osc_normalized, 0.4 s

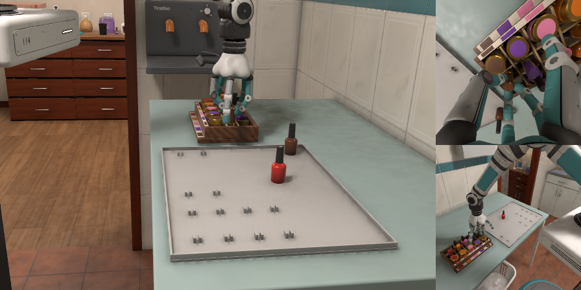R 513 334 83, 0 1 -100, 97 22 0, 16, tips 0 -16 147, 89 -29 145, 10 13 146, -9 12 146, -89 -29 145. Base. Camera 569 -847 394, -7 94 -33, 100 9 3

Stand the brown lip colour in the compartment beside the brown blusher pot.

[0.002, 0.000, 0.000, 0.000, 0.000, 0.000, 0.77, -0.006, -0.070, 0.034, 0.000, 0.000, 0.000, 0.028, 0.060, 0.029, -0.023, 0.041, 0.022, 0.000, 0.000, 0.000, 0.000, 0.000, 0.000]
